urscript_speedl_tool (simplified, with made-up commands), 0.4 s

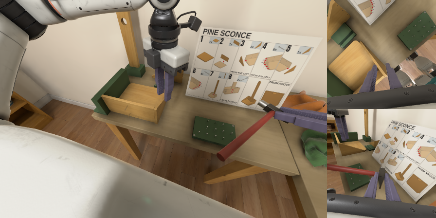R 368 277 198, -49 50 72, 83 0 56, 21. L 2 276 283, 0 100 0, 63 0 -78, 30. Base. Head 20 52. Camera 416, 0 79 62, 100 0 0

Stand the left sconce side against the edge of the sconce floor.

right: speedl(in_tool([0.000, 0.000, 0.000, 0.00, 0.00, 0.00]), a=5)
right: rq_move(255)
left: speedl(in_tool([0.042, 0.014, -0.018, 0.00, 0.00, 1.04]), a=5)
left: rq_move(195)
set_base([0.000, 0.000, 0.000])
set_head([0.00, 0.00])
